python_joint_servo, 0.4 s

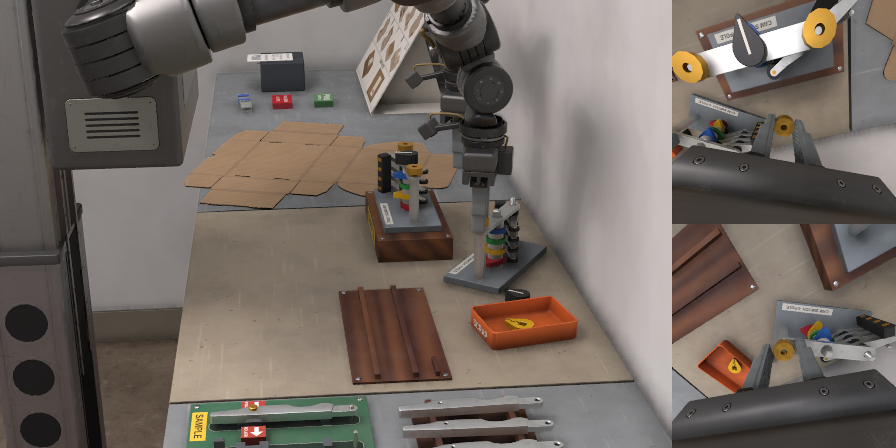R joints 108 -5 -136 82 -44 23 -165, 558 -41 110, 0 0 -100, 26 96 0, 33. L joints 102 18 -115 89 -69 11 134, 565 171 137, 0 0 -100, 45 90 0, 25. Torso joints 751. Base. Camera 269 -1597 730, 4 93 -37, 100 -5 -2
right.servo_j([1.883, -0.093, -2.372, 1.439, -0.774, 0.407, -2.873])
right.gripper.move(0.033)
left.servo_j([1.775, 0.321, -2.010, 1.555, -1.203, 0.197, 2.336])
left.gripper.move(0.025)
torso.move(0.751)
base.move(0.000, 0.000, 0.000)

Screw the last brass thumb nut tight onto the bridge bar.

right.servo_j([1.882, -0.094, -2.373, 1.437, -0.774, 0.408, -2.874])
right.gripper.move(0.018)
left.gripper.move(0.015)
